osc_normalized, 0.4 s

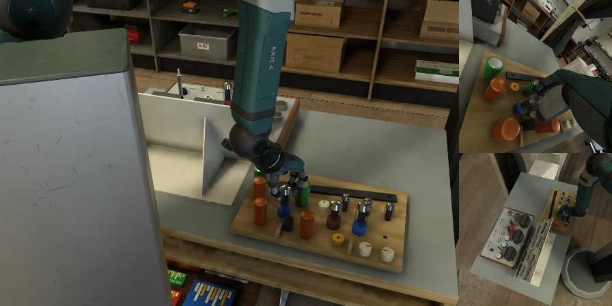R 248 -396 86, 0 0 -100, 40 -91 0, 23, tips 15 29 124, 24 67 125, 6 66 125. Base. Camera -492 -138 767, 80 -14 -59, -20 -98 -3

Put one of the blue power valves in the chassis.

[0.000, -0.001, 0.105, 0.000, 0.000, 0.000, 0.84, 0.000, 0.000, 0.000, 0.000, 0.000, 0.000, 0.000, 0.000, 0.000, 0.000, 0.000, 0.000]
